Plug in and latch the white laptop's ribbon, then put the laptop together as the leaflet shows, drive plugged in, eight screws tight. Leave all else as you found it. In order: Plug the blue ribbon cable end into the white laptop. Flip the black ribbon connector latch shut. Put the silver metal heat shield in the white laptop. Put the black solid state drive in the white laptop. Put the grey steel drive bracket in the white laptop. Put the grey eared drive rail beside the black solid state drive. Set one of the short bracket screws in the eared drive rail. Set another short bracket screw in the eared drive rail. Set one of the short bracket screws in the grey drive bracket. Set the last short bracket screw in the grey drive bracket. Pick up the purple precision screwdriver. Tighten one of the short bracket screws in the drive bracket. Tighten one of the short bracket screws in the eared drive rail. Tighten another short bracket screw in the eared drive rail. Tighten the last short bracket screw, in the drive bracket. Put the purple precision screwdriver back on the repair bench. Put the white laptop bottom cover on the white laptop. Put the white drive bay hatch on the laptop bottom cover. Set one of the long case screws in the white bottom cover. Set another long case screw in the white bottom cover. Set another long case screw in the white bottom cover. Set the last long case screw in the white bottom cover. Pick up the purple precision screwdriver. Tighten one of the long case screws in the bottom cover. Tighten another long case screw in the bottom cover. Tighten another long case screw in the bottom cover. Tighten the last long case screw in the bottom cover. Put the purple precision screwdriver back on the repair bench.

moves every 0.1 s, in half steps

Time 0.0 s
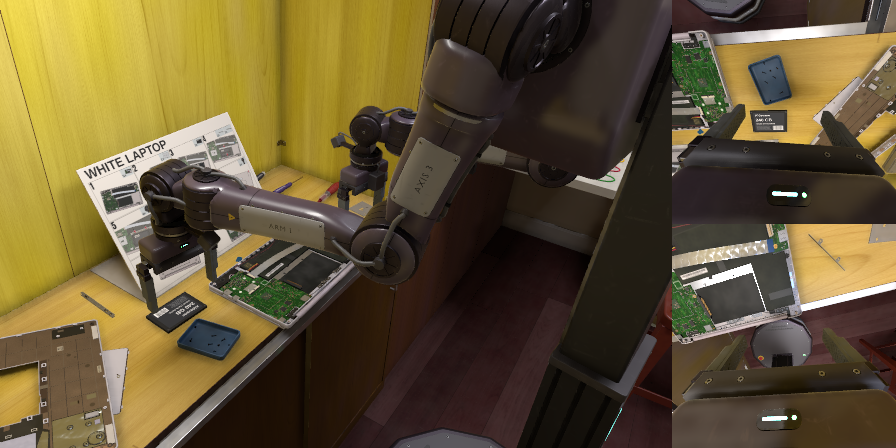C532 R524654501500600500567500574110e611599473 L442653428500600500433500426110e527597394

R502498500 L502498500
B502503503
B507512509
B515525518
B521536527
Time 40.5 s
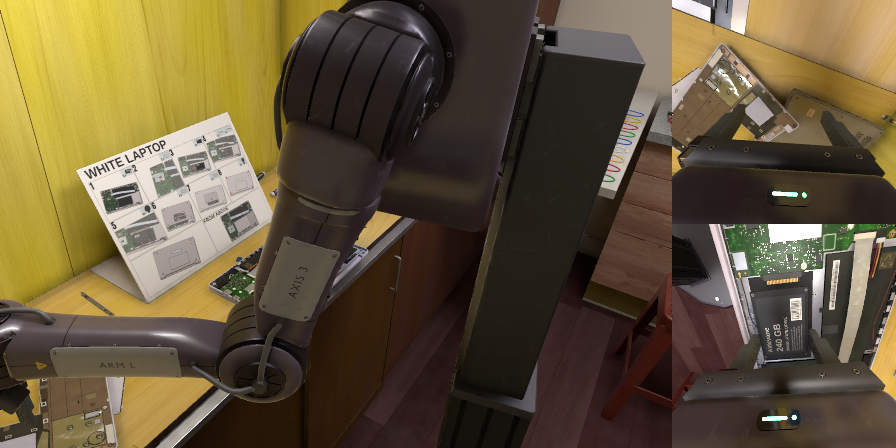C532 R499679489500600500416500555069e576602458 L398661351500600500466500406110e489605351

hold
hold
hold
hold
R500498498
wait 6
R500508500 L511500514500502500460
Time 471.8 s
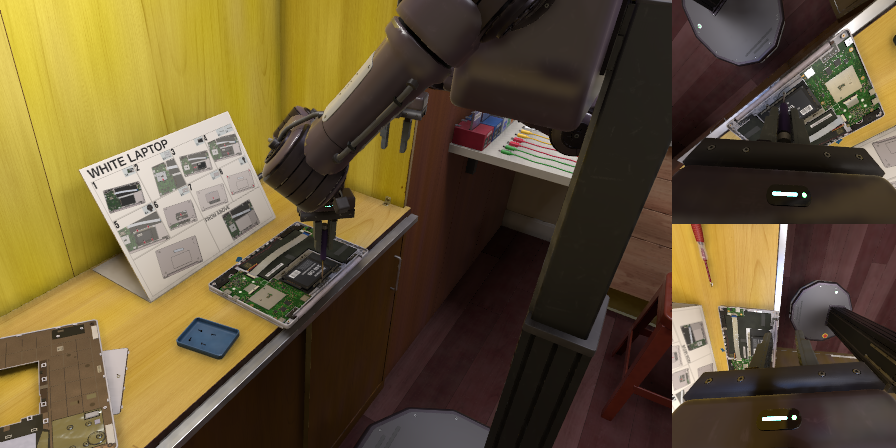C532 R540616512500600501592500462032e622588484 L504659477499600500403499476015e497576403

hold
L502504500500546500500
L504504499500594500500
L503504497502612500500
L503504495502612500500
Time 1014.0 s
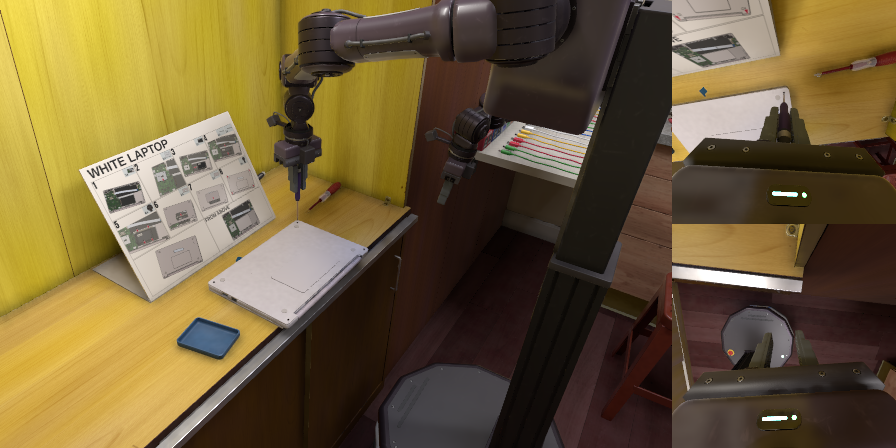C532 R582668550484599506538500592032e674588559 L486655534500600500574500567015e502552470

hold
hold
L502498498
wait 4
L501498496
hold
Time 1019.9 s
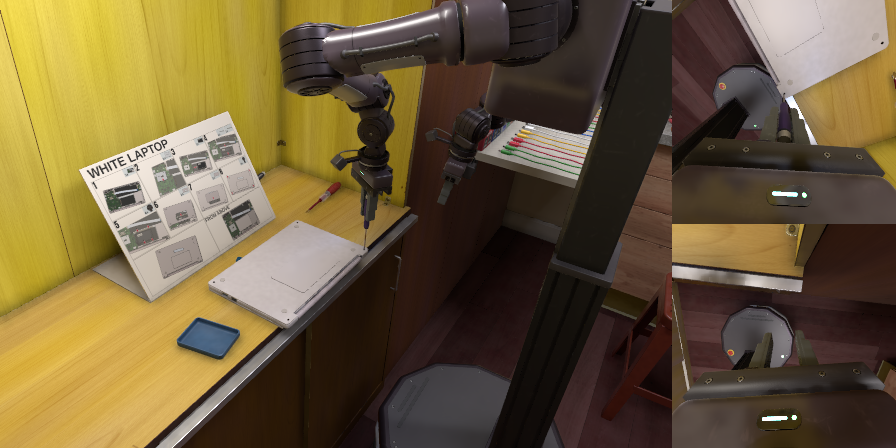C532 R582668550484599506538500592032e674588559 L529657506500600500469500595015e496554450

L502504498502604500500e496470519
L502504498502602500500
L502504498500602500500
L502504498500602500500
L502504498500602500500
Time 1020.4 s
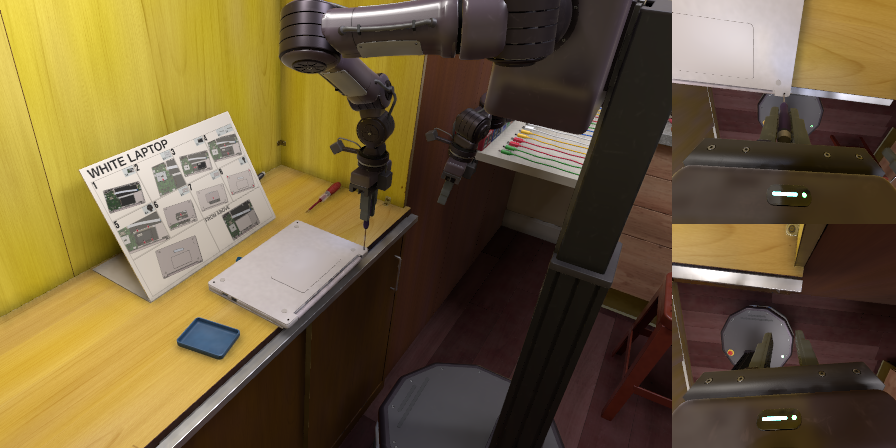C532 R582668550484599506538500592032e674588559 L528657507500600500560500580015e496546455

L502504498500604500500e502470526
L502504498500604500500e502482518
L502504498500602500500
L502504498502602500500e500496502
L502504498500604500500e500502502
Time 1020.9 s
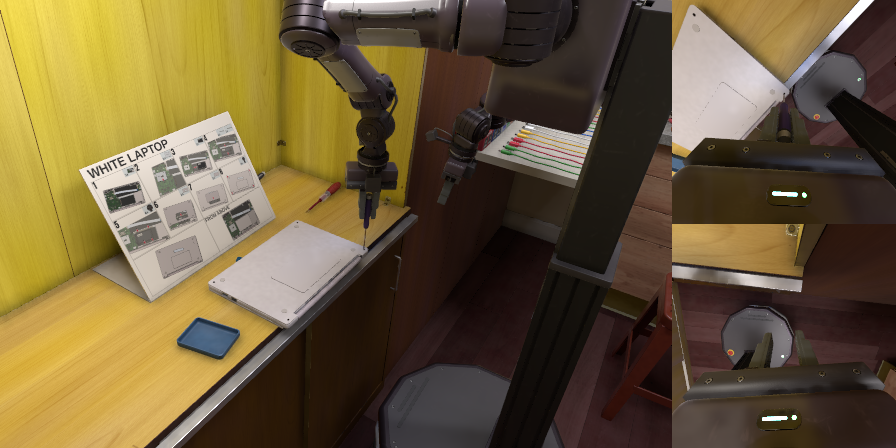C532 R582667550484599506538500592032e674588559 L528657507500600500600500497015e496541459

L502504498500604500500e500506498
L502504498500602500500
L502504498500602500500e500504498
L502504498500604500500e500506498
L502506498500602498500e500506498
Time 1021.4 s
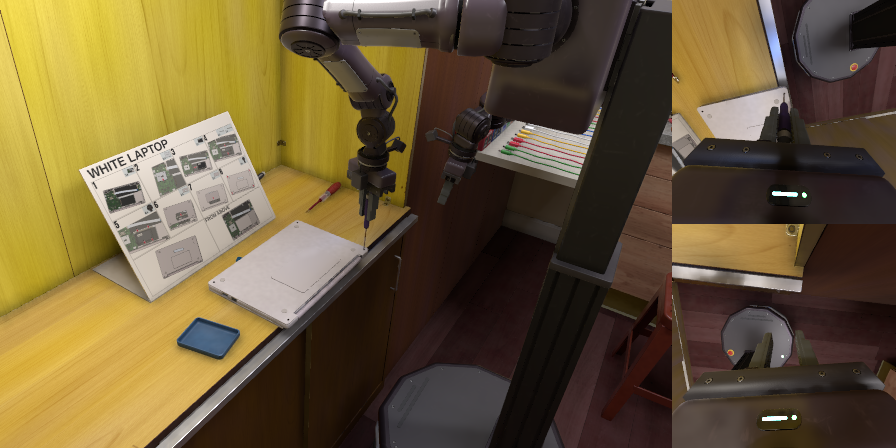C532 R582668550484598506538500592032e674588559 L528657507500600500563500422015e496541459

L502504498500602500500
L502504498500602500500
L502504498500596500500
L502500498500562500500
L502496498500516500500
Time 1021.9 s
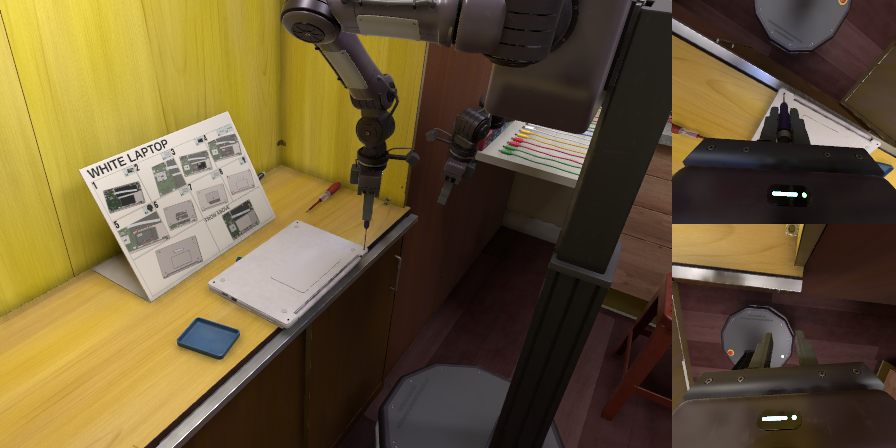C532 R582668550484599506538500592032e674588559 L529657507500600500484500401015e497536463

L502494498500462500500
L499496496500420500500
L499500496500402500500
L500500498500400502500
L502498498500400502500
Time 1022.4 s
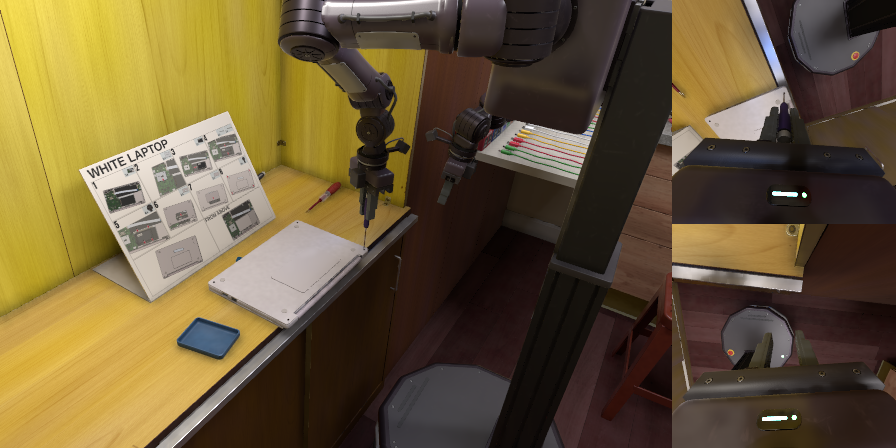C532 R582667550484599506538500592032e674588559 L528656507500600500550500414015e496542457

L502498498500400500500
L502500498500398500500
L502500498500398500500
L502500498500400500500
L499500496500400502500
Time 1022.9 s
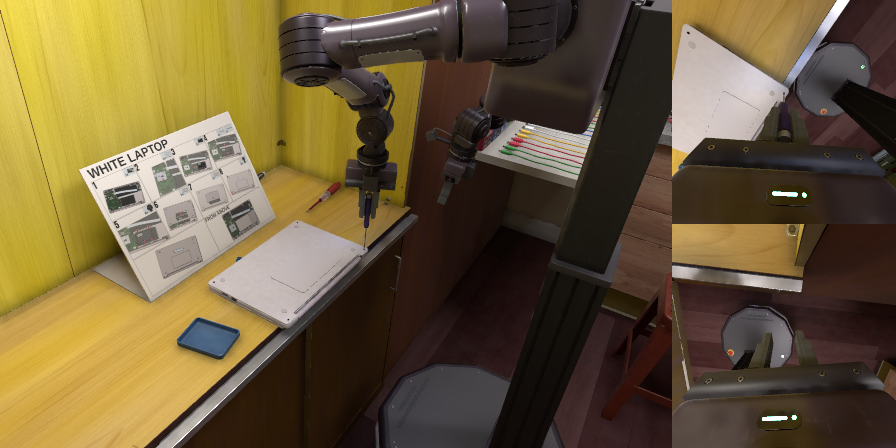C532 R582667550484599506538500592032e674588559 L528656506500600500600500501015e496550451

L501500496500398502500e503522485
L502500498500398500500
L502500500500400500500e503514493
L502500500500400500500
L502498498500400500500
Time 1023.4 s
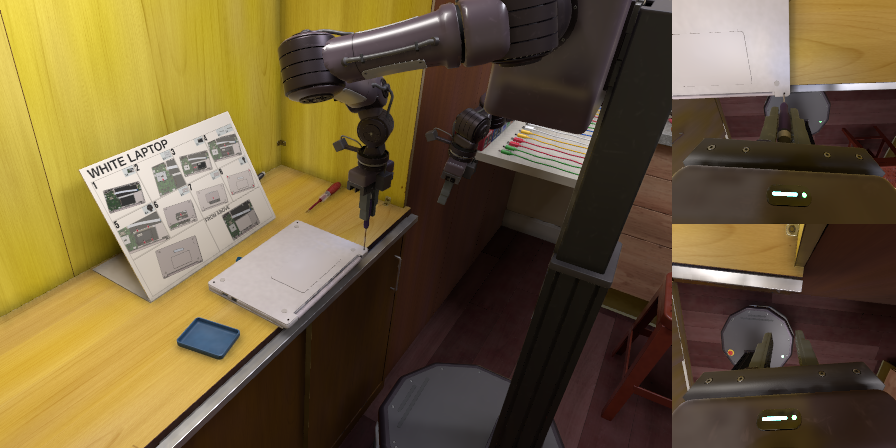C532 R582667550484599506538500592032e674588559 L529657506500600500557500582015e497556448

L502498498500398500500
L502500498500398502500e506520491
L502500498500398502500
L502498500500400500500
L504500499500400500500
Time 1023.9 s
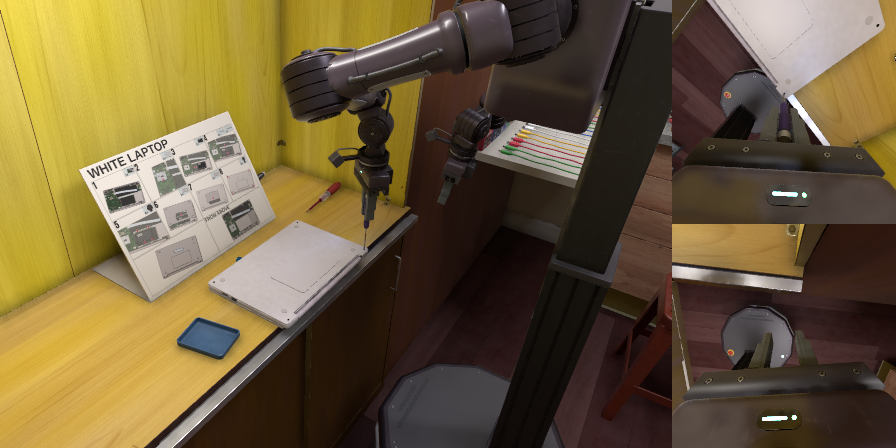C532 R582667550484599506538500592032e674588559 L529657506500600500466500594015e499562444

L502500500500398500500e505514495
L502500498500398500500e498498502
L500498500500400500500
L502500500500406500500e497494505
L502504498500440500500
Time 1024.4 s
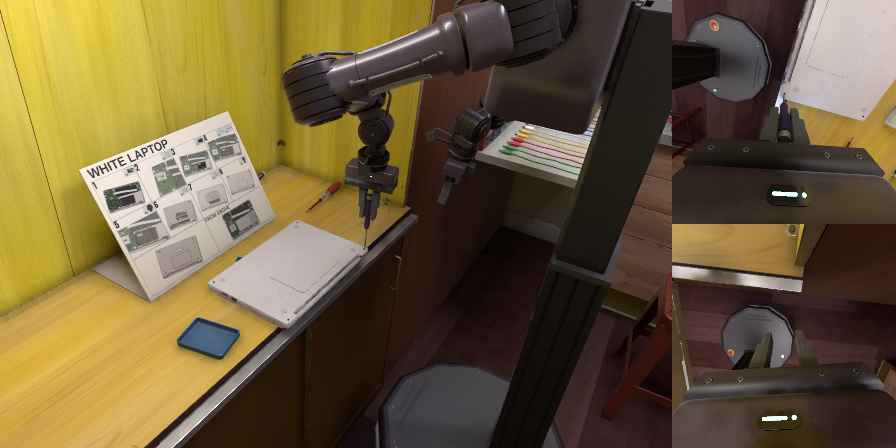C532 R582667550484599506538500592032e674588559 L529657507500600500405500531015e499563444

L500504500
L502504498
hold
hold
L502504498500544500500e495488507
L502504498500586500500
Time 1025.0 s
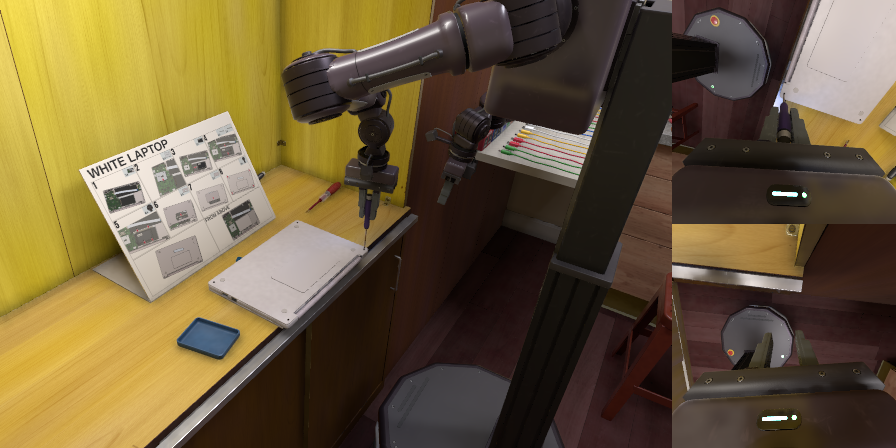C532 R582667550484599506538500592032e674588559 L529657507500600500405500532015e498562445

L502504498500600500500
L502504498500604500500
L502504498500604500500e493474514
L501504496502604500500
L502504498500604500500
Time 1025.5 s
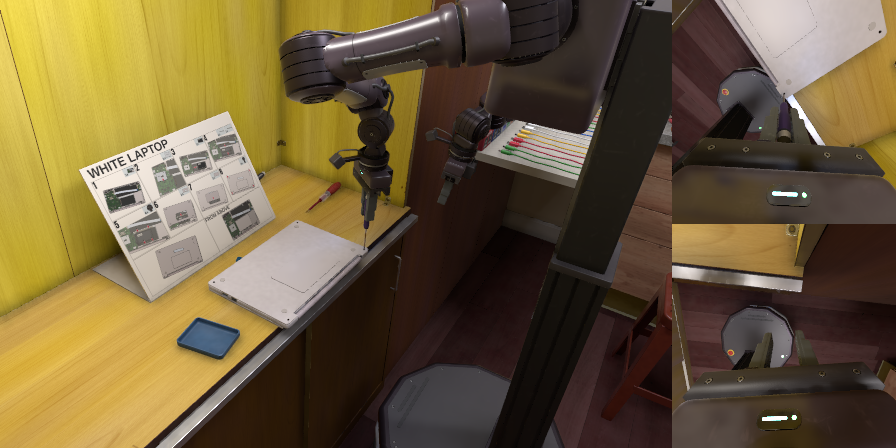C532 R582667550484598506538500592032e674588559 L529657506500600500478500598015e497555448

L502504498500604500500
L502504498500604500500e496474519
L502504498500604500500
L502504498500604500500
L502504498500604500500e498472521
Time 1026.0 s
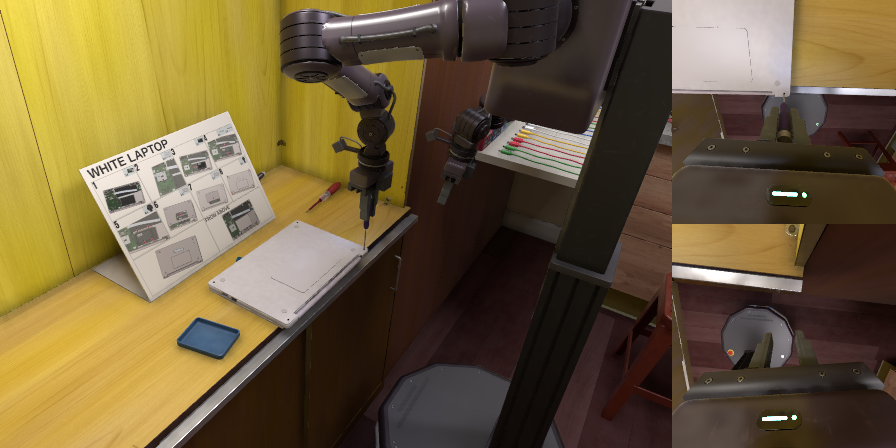C532 R582668550484599506538500592032e674588559 L529657507500600500567500574015e496548453

L500504498500604500500
L500504498500604500500
L500504498500604500500
L502504498500604500500e501486514
L502504498500604500500e502496508
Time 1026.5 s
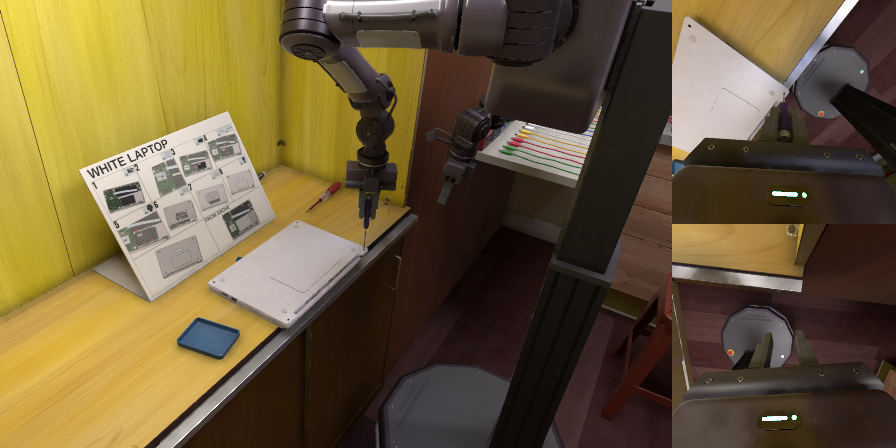C532 R582668550484598506538500592032e674588559 L528657507500600500599500488015e496542458

L502504498500604500500e500502502
L502504498500604500500e501500504
L502504498500604500500e500502502
L502504498500604500500e500504500
L502504498500604500500e500502502
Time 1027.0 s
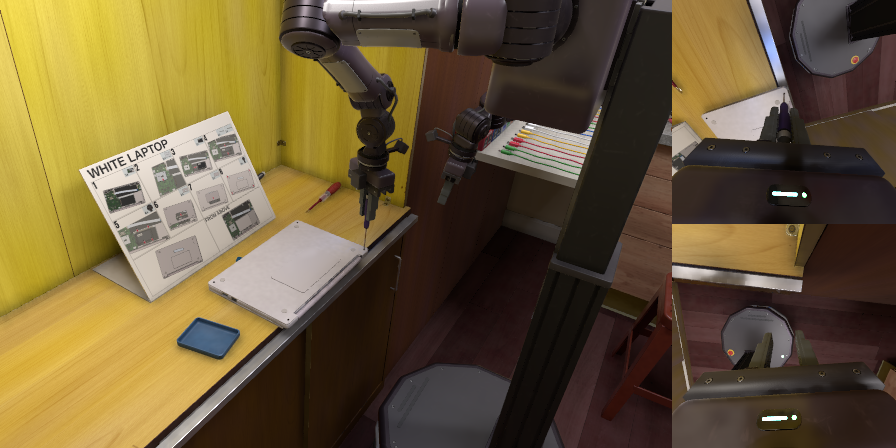C532 R582667550484598506538500592032e674588559 L529657507500600500555500417015e496541459

L502504498500604500500
L502504498500598500500
L502500498500562500500
L500496498500516500500
L500494498500462500500
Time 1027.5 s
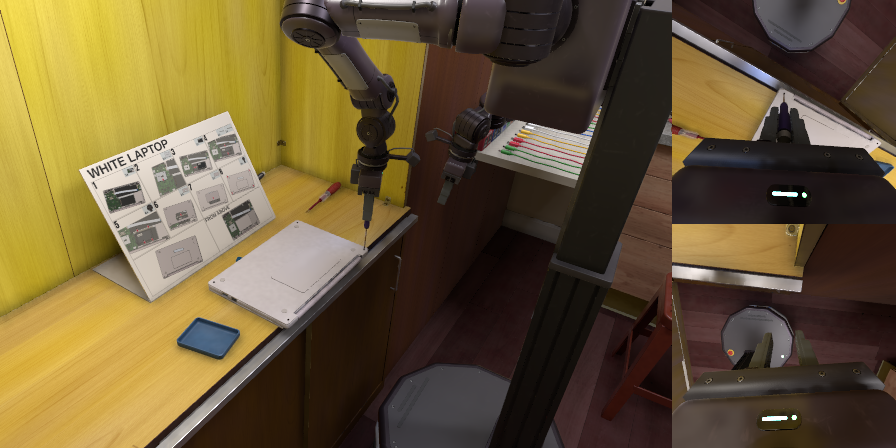C532 R582668550484599506538500592032e674588559 L529657507500600500485500401015e496538462

L502496498500420500500
L501500496500404500500
L499500496500400500500
L500498498500398502500
L502500498500398502500
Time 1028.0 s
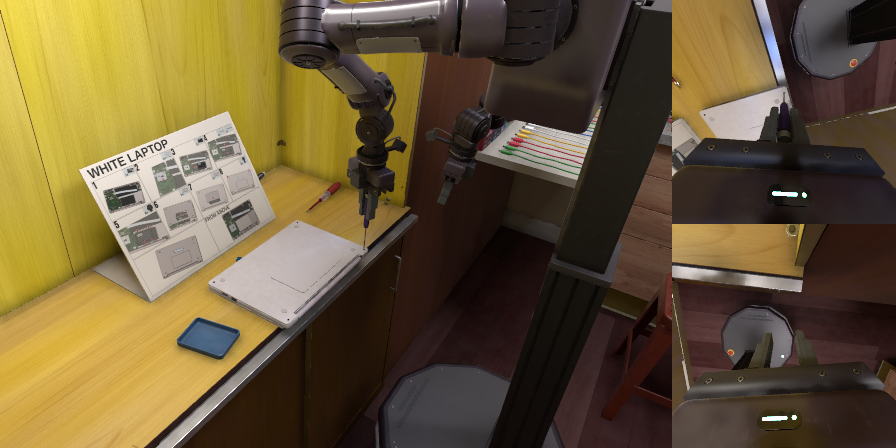C532 R582667550484599506538500592032e674588559 L528656507500600499566499425015e496545455

L502500498502400502500
L502500498502400500500e500520482
L502500498500400500500
L502500498500398500500
L502498498500398500500
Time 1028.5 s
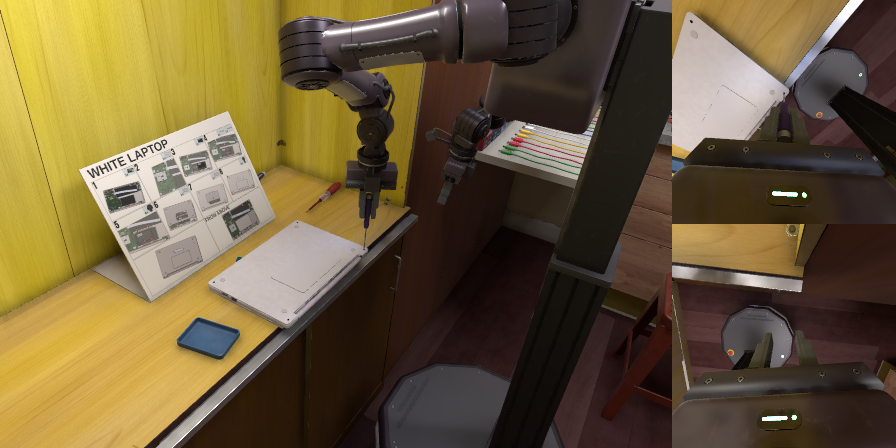C532 R582667550484599506538500592032e674588559 L528657506500600500600500501015e496552450

L502498498500398500500e502514491
L502500498500400500500
L502500498500400500500
L502500498500400500500
L502500498500398500500
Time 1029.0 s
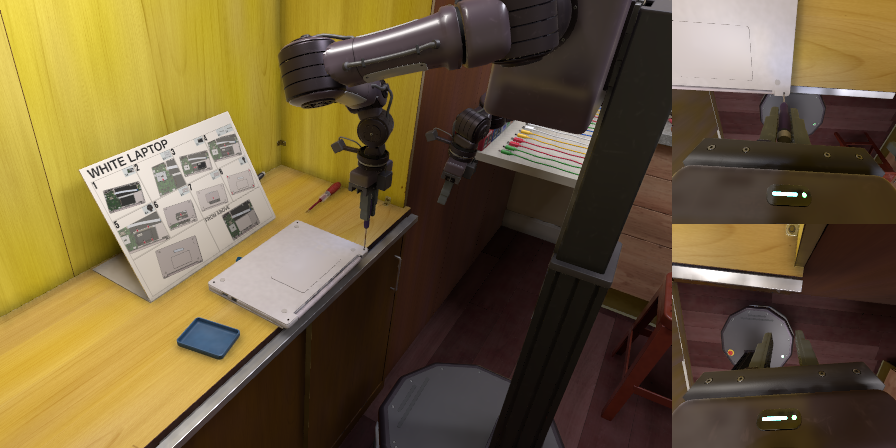C532 R582667550484599506538500592032e674588559 L529657506500600500557500582015e497558446

L502500498500398500500
L502500500500400500500e507518494
L502498500500400500500
L502498500498398500500e505516497
L502500498498398500500e501502504
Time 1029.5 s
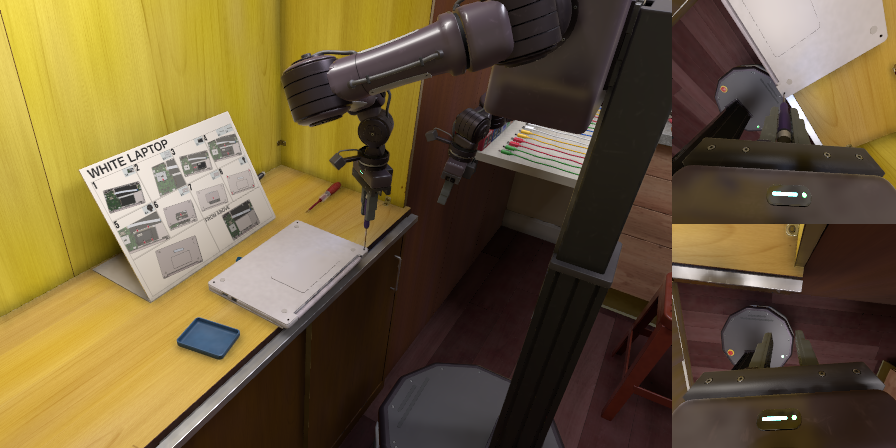C532 R582668550484599506538500592032e674588559 L529657507500600500456500590015e499563443

L502500498500400500500
L502498500500398502500e500502500
L502500498500406500500e499496504
L500502500500442500500
L502506498500480500500
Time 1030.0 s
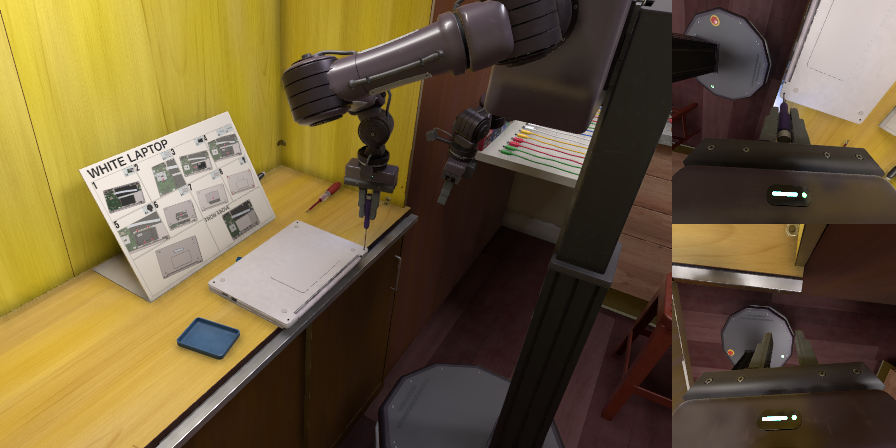C532 R582667550484599506538500592032e674588559 L529657507500600500404500529015e499563444

hold
L502504498
hold
hold
hold
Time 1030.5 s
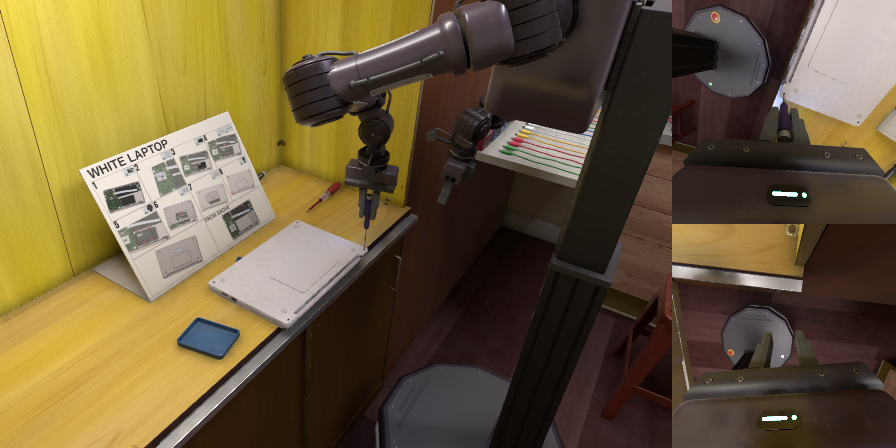C532 R582668550484599506538500592032e674588559 L529657507500600500404500528015e499564444

hold
L502504498500542500500
L502504498500586500500
L502504498500602500500e490476512
L502504498500604500500
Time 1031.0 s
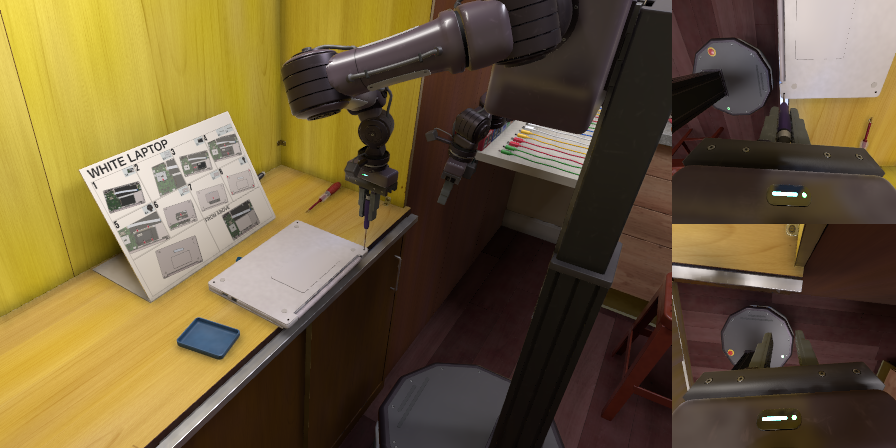C532 R582667550484598506538500592032e674588559 L529657507500600500422500563015e498560446

L502504498500604500500
L502504498500602500500
L501504496500604500500e493474516
L501504496500604500500
L502504498500604500500
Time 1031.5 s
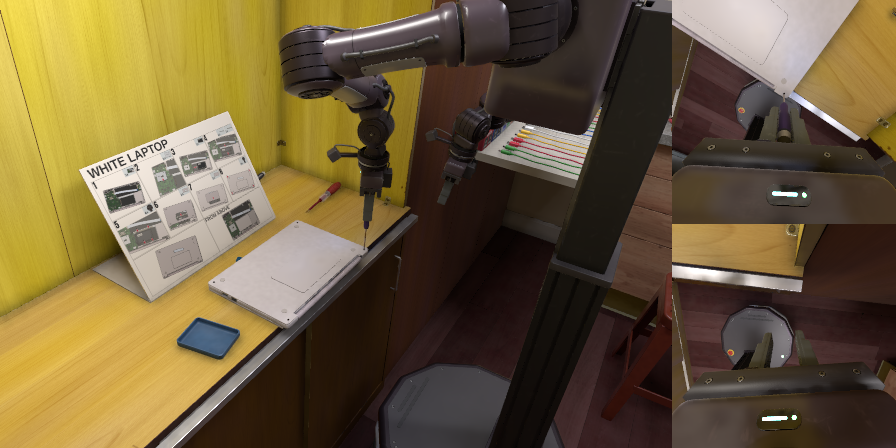C532 R582668550484599506538500592032e674588559 L529657507500600500516500599015e496554449

L502504498500604500500
L500504498500604500500e498474521
L500504498500604500500
L500504498500604500500
L502504498500604500500e499468525
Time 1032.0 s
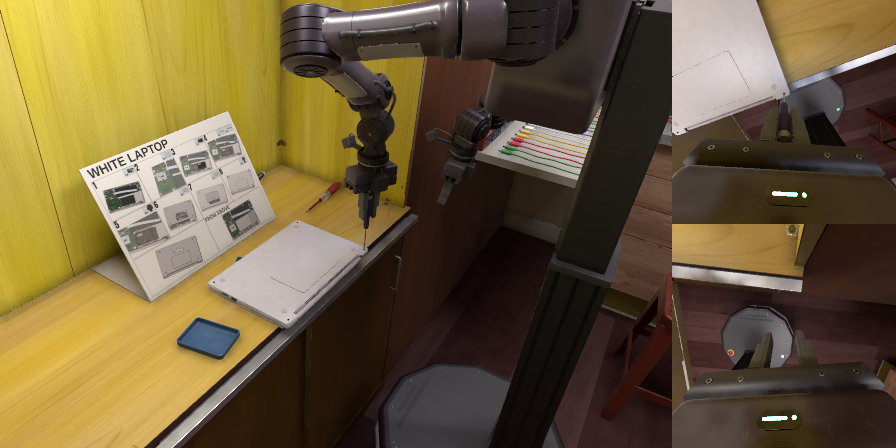C532 R582668550484599506538500592032e674588559 L528657507500600500590500543015e496547454

L502504498500604500500
L502504498500604500500
L502504498500602500500e502494510
L502504498500604500500
L500504498502604500500e500500500
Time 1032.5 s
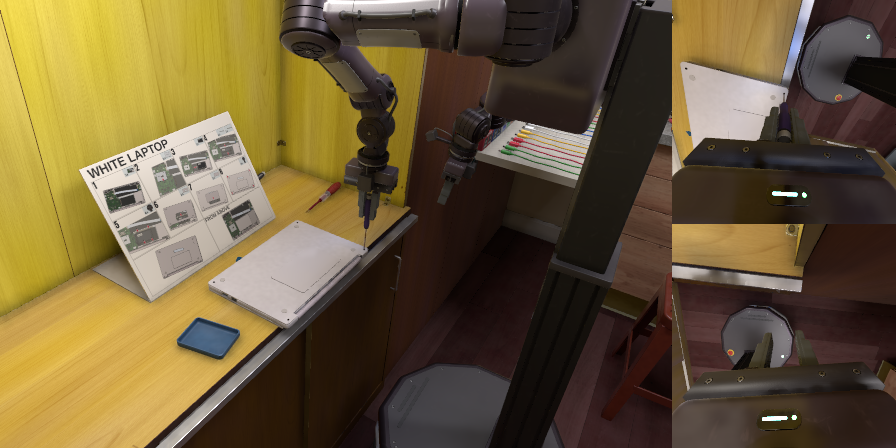C532 R582667550484599506538500592032e674588559 L529657507500600500587500451015e496541459

L500504498502604500500e501512494
L502504498500604500500e500506498
L502504498500604500500
L502504498500604500500
L502504498500596500500
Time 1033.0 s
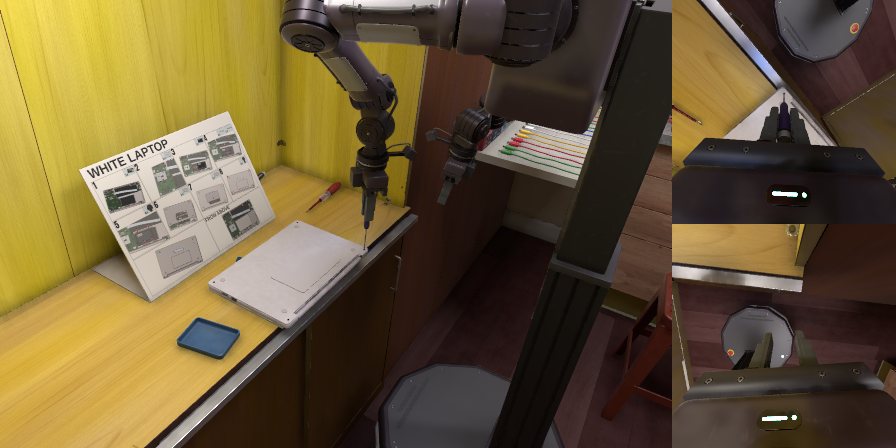C532 R582667550484599506538500592032e674588559 L529657507500600500511500401015e496538461

L502500498500562500500
L502496498500516500500
L502494498500464500500
L500496498500422500500
L499500496500402500500
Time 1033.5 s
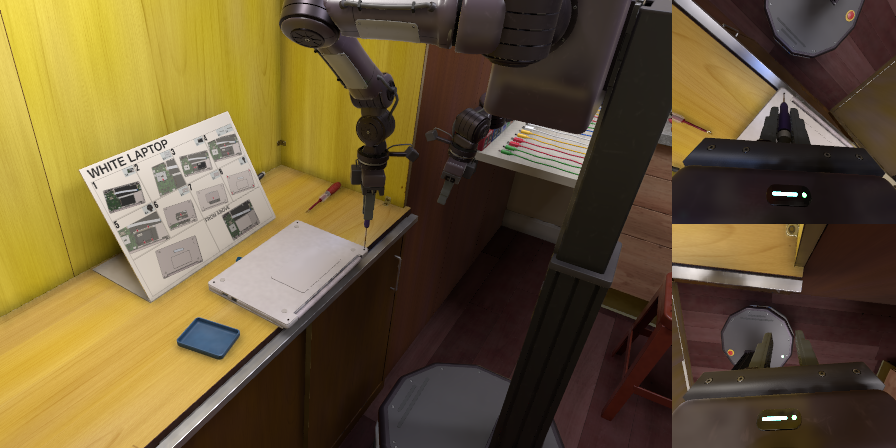C532 R582667550484599506538500592032e674588559 L529656507501600499514499401015e496539461

L499500496500398502500
L502498498500400502500
L502498498502400502500
L502500498500398500500
L502500498500398500500e501524484
